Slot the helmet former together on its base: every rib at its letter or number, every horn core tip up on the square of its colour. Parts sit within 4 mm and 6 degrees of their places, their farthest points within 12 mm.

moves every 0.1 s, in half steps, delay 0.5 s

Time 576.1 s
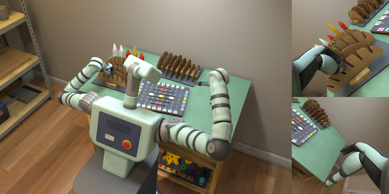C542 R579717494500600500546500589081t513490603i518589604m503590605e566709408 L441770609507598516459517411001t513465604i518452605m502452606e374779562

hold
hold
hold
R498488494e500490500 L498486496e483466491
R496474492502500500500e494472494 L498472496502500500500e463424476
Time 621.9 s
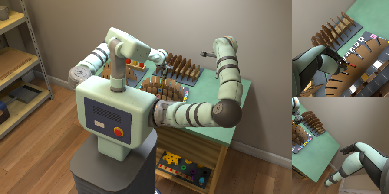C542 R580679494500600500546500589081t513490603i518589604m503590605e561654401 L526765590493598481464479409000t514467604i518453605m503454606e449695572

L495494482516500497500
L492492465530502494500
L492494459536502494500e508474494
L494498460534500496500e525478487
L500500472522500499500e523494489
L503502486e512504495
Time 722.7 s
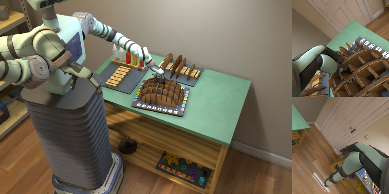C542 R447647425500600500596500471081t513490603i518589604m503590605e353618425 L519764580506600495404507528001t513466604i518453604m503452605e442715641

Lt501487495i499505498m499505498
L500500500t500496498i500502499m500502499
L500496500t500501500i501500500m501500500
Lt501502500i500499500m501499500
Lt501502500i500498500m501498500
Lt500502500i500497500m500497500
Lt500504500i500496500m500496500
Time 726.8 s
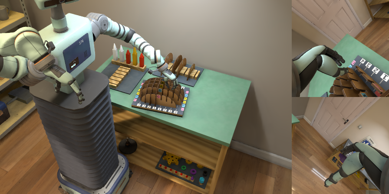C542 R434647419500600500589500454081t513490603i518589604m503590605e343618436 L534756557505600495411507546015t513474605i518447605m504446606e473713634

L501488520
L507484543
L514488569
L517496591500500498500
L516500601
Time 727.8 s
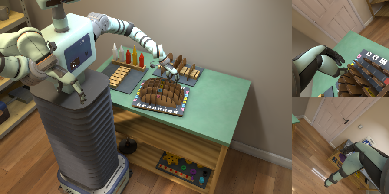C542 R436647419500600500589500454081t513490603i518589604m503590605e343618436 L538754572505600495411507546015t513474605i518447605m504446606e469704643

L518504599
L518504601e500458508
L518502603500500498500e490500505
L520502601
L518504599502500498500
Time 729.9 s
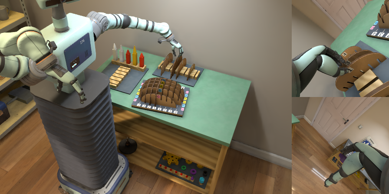C542 R436647419500600500589500454081t513490603i518589604m503590605e343618436 L553762652509599496411510545015t513474605i518447605m504446606e463697650

hold
L500510500
L500524500
L500528498
L500524498
L498512500
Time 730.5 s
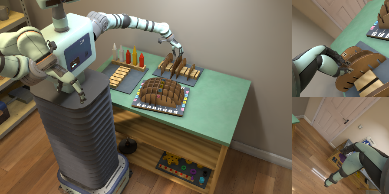C542 R436647419500600500589500454081t513490603i518589604m503590605e343618436 L553762651509599496411510545015t513474605i518447605m504446606e463696650

hold
hold
L500496498
hold
Lt500491499i500505500m500506500
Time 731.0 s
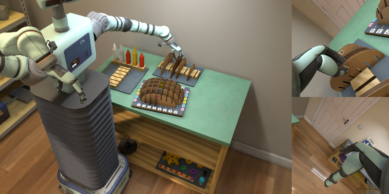C542 R436647419500600500589500454081t513490603i518589604m503590605e343618436 L553768651509599495411510545015t513474605i518447605m504446606e465701647

Lt501489498i500507498m500505500
L498496500t501489498i500508498m500506500
Li499509497
Lt501491497m500504499
Lt501487495i499508496m500505498
Lt502484494i500508497m500506498
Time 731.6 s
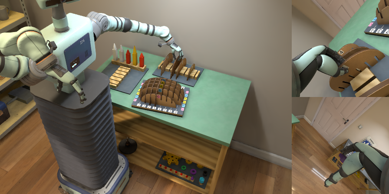C542 R436647419500600500589500454081t513490603i518589604m503590605e343618436 L554769651509599496411510545009t513471605i518449606m504449606e465701647

Lt501484494m500506497
Lt501483493m500507496
Lt501483493
hold
hold
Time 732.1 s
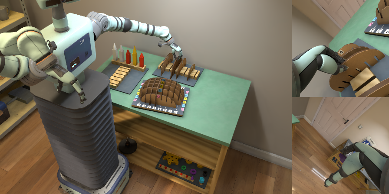C542 R436647419500600500589500454081t513490603i518589604m503590605e343618436 L553769651509599496411510545001t513467604i517453604m504452606e465701647

L500482500
L500466500
L498456498
L496454498
L498456498
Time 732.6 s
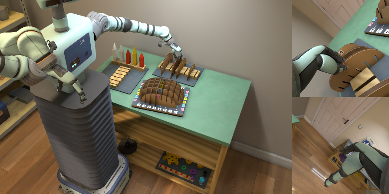C542 R436647419500600500589500454081t513490603i518589604m503590605e343618436 L554769651509599496411510545001t513466604i519452605m503452606e465701647

L498464498
L498478500498502500500
hold
hold
hold
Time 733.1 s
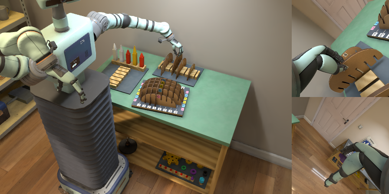C542 R436647419500600500589500454081t513490603i518589604m503590605e343618436 L554760651509599496411510545001t513465604i519452605m503452605e463696650

L498466498e495472512
L500434494e493450520
L505416480500498500500e495432522
L510410461
L518422435500498500500
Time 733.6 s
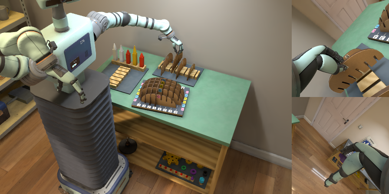C542 R436647419500600500589500454081t513490603i518589604m503590605e343618436 L554757651509599495412511546001t513465604i519452605m503452605e463694652

L523438415500496500500
L524460403498496500500
L520476395498496500500
L512486393498494500500
L500490394498494500500
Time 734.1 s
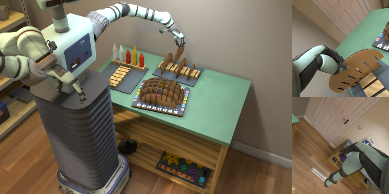C542 R436647419500600500589500454081t513490603i518589604m503590605e343618436 L555739646509599495411511545001t513465604i519452605m503452605e462680656

L482490395498494500500
L466490398498494502500
L448490405498494502500e504504498
L435492412498494500500
L424492423498494500500
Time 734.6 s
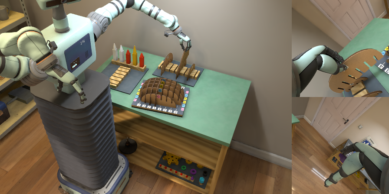C542 R436647419500600500589500454081t513490603i518589604m503590605e343618437 L561732618509599495409510540001t513465604i519452605m503452605e471664652

L418494431498494500500
L418496439498496500500
L421502447498496502500
L436508458498496502500
L456514473
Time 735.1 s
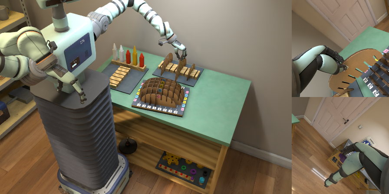C542 R436647419500600500589500454081t513490603i518589604m503590605e343617436 L546730590509599495407510535001t513465604i519452605m503452605e473662651

L477518487
L492520496
L498512500
hold
hold
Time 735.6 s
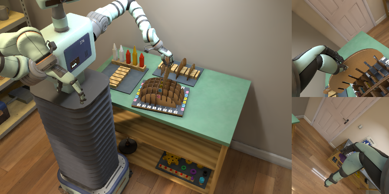C542 R436647419500600500589500454081t513490603i518589604m503590605e343617436 L528732578510599495406511531001t513465604i519452605m503452605e472667652

hold
L498502500498500498500
L498508502
L498516502
L500526502
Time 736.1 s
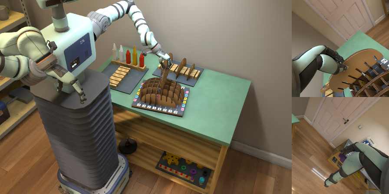C542 R436647419500600500589500454081t513490603i518589604m503590605e343618436 L527735577509599494406510531001t513465604i519452605m503452605e471673652

L500544500
L498556500
L498552500
L498538502
L500526502
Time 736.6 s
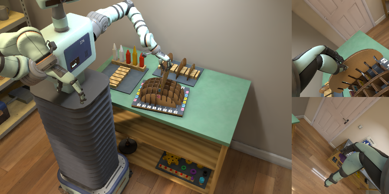C542 R436647419500600500589500454081t513490603i518589604m503590605e343618436 L526739577510599493406511531001t513465604i519452605m503452605e470675652

L500520500
L500518500
L500516502
L500510500
L498504500
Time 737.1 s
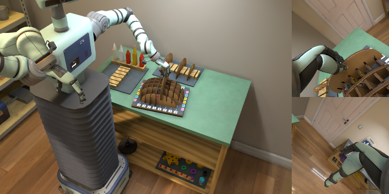C542 R435647419500600500589500454081t513490603i518589604m503590605e343618436 L527751577510599493406512531001t513465604i519452605m503452605e468688651

hold
hold
L500518500
L500538500
L500546502
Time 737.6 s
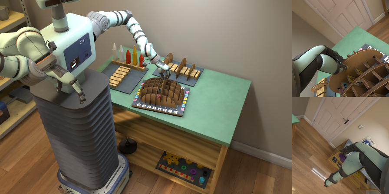C542 R435647419500600500589500454081t513490603i518589604m503590605e343618436 L527754577510599494406512531001t513465604i519452605m503452605e467691650

L500546502
L500538500
L500526500500500500500
L500514500t503484493i499505498m501502500
hold
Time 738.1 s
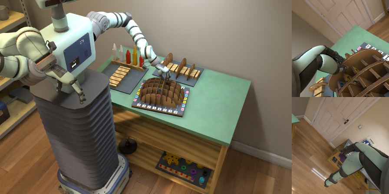C542 R435647419500600500589500454081t513490603i518589604m503590605e343618436 L526760577510599494406512531001t513465604i519452605m503452605e466696649

Lm502504500
L500504500t502488495i500507498m501506499
Lt501492497i500505498m500505498
L504498498t500497499i500502499m499502499
L506496498t500501500i500499500m499499499
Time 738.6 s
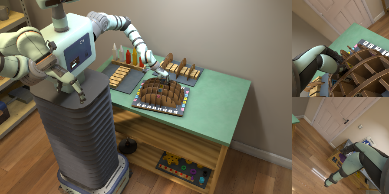C542 R435647419500600500589500454081t513490603i518589604m503590605e343618436 L526766577510599493406512531001t513465604i518452605m503452606e464700648

Lm500498500
Lt500500499i500497501m500497500
L502496498t500501499i500496500m500496500
Lt500503499i500494500m500495500
Li500494500
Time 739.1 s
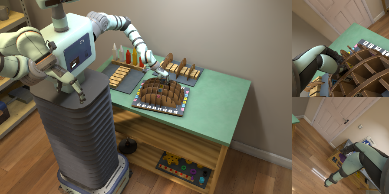C542 R435647419500600500589500454081t513490603i518589604m503590605e343618436 L527766577510599493406512531003t514467604i518451605m504452606e465700648

Li500494500m500498500
Le492510500
Le472536494
Le455556489
Le449562481
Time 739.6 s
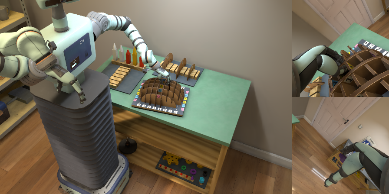C542 R436647419500600500589500454081t513490603i518589604m503590605e343618436 L527765577510599493406512531011t514470604i518447605m504446606e465700648

Li500500501e448564473
Li500501501e457550475
Lt500499501
hold
Li500502500
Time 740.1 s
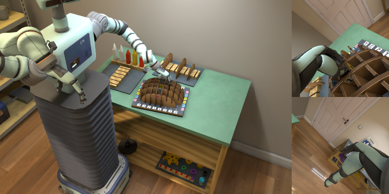C542 R436647419500600500589500454081t513490603i518589604m503590605e343618436 L527765577510599493406511531014t514471603i518443605m504445606e460707646

L500498500
L500496500
L500480500
L500460502498502500500t500500499
L509454513
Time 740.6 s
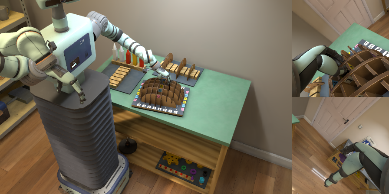C542 R436647419500600500589500454081t513490603i518589604m503590605e343618436 L527765577510599493406512531013t514470604i518444606m504445606e452716642

L523458525500502500500t500502500i500501500
L541472545t499503501i500502500
L558484564500504500500t499503501m500501499
L564492576502506500500
L563498582502504500500t500502500
L557502586500504500500t500501500
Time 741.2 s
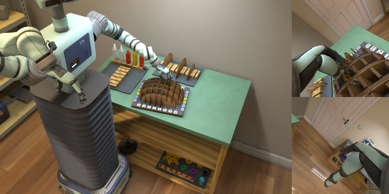C542 R435647419500600500589500454081t513490603i518589604m503590605e343618436 L529758579510599493406512532012t514470603i518445606m504445606e454710646

L549504587502504500500e521452511
L537504592502504498500e515456509
L524504598502506498500e511458509
L510504601e495474510
L496506602502504500500e477504509
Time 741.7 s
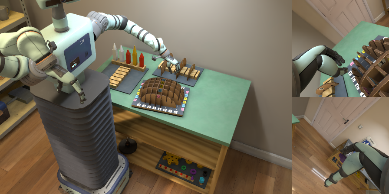C542 R436647419500600500589500454081t513490603i518589604m503590605e343618436 L545756598509599493407511536014t513474604i518447606m504446605e462694652

L482504599502506498500
L470504596502506498500
L460506594502506500500
L457506590502504500500
L457508580502504500500
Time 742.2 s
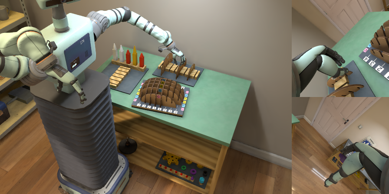C542 R436647419500600500589500454081t513490603i518589604m503590605e343618436 L552758624509599493409511540015t513474604i518447606m504446605e462687654

L460510566
L471512548502502500500
L482514531
L489510515
hold
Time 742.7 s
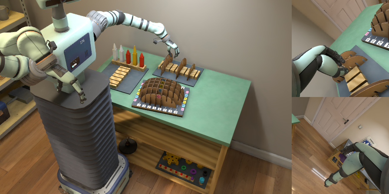C542 R436647419500600500589500454081t513490603i518589604m503590605e343618436 L544759648509599494411511544015t513474604i518447606m504446605e453693655

hold
L500510496
L500522496
L500526496
L500522498
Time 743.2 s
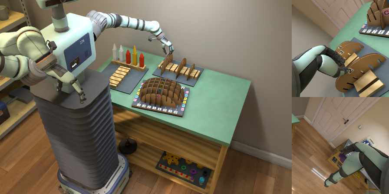C542 R436647419500600500589500454081t513490603i518589604m503590605e343618436 L537763660509599494412511546015t513474604i518447606m504446605e449698655

L500512498
hold
hold
L498496500
Lt500495500i500505500m500505500
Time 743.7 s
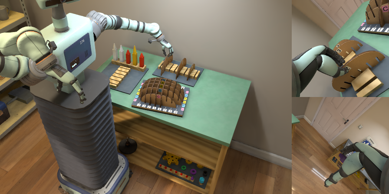C542 R436647419500600500589500454081t513490603i518589604m503590605e343618436 L537768660509599494412511546015t513474604i518447606m504446605e450701653

Lt500490499i500508498
Li500509497m500505500
Lt501492499i499509497m500504500
Lt501489497i499509496
Lt502485495i499509496
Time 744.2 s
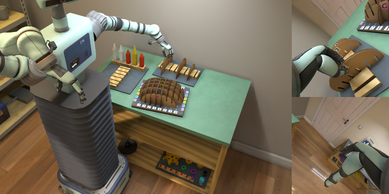C542 R436647419500600500589500454081t513490603i518589604m503590605e343618436 L537770660509599495412511546013t513473604i518448606m504447605e451702652

Lt502483494m499502499
Lt502483493i500509496m499503498
Lt502482493m499504498
Lt502482492m500506497
hold
hold
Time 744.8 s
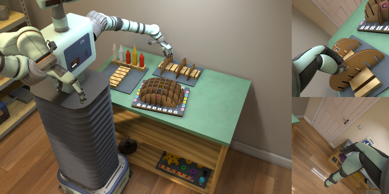C542 R436647419500600500589500454081t513490603i518589604m503590605e343618436 L537770660509599495412511546001t513467605i518453604m504452606e451702652

L500482498
L500466498
L498458498
L498454498
L498456500
L498464498
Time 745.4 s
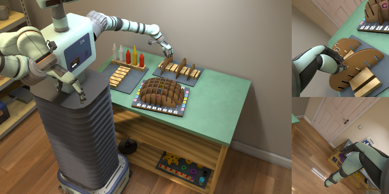C542 R436647419500600500589500454081t513490603i518589604m503590605e343618436 L537770660509599495412511546001t513465604i519452605m502452606e451702652

L500478498e498482508
Le502490504
hold
hold
L502470494
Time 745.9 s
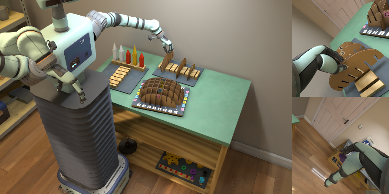C542 R436647419500600500589500454081t513490603i518589604m503590605e343618436 L537759660509599495412511546001t513465604i519452605m502452606e448694657

L509442485
L522430461500498500500
L538432440500496500500
L547446425500496500500
L551462413500494500500e553448493
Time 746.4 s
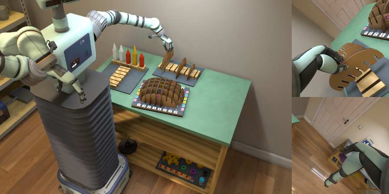C542 R436647419500600500589500454081t513490603i518589604m503590605e343618436 L537758660509599495412511546001t513465604i519452605m502452606e448693657

L550474407500494500500e557446487
Re498502500 L542480402500494500500e561442480
L532484398500494500500e566440474
L520480395498494498500
L502482396498494500500
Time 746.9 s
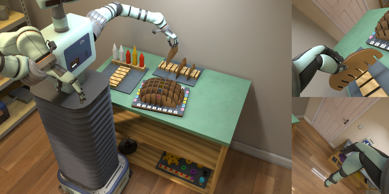C542 R435647419500600500589500454081t513490603i518589604m503590605e343618436 L546742646509599495410510543001t513465604i519452605m502452606e455677659

L488482395498494500500e521500489
L474482396498494500500
L462480402498494500500
L452482405500494500500
L445484409500492500500
